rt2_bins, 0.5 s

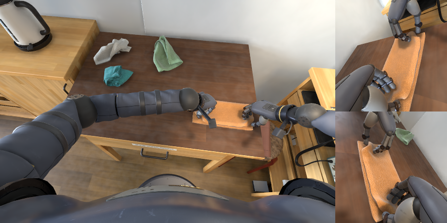R 404 -346 832, 0 0 -100, 81 59 0, 25, tips 15 27 124, 21 67 125, 4 67 125, -13 66 122, -28 69 110. L 436 -155 832, 0 0 -100, -60 80 0, 25, tips 15 -27 124, 21 -67 126, 4 -67 125, -13 -67 122, -28 -69 109. Base. Head 0 62. Camera 115 0 1458, 47 0 -88, 0 -100 0

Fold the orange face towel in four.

0 128 128 133 128 128 128 189 128 128 128 128 128 128 128 128 128 128 128 128 128 128 128 128 129 134 128 128 128 190 128 128 128 128 128 128 128 128 128 128 128 128 128 128 128 128 128 128 128 128
